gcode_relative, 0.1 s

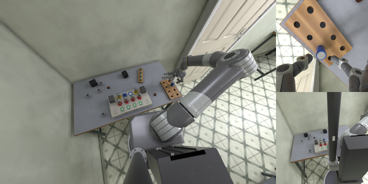R 529 -337 909, 3 4 -100, 57 82 5, 51, tips 0 -38 176, 30 124 157, 0 36 178, -30 123 159. Camera 5 146 1727, 48 -8 -87, -16 -99 0

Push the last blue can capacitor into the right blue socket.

G91 G1 X0.0 Y-0.5 Z-6.4 A0.0 B0.0 C0.0 S44.7
M100 (thumb) 0.0 5.9 -0.1
M100 (middle) 0.0 -6.0 0.1
M100 (ring) 0.0 -1.0 0.2
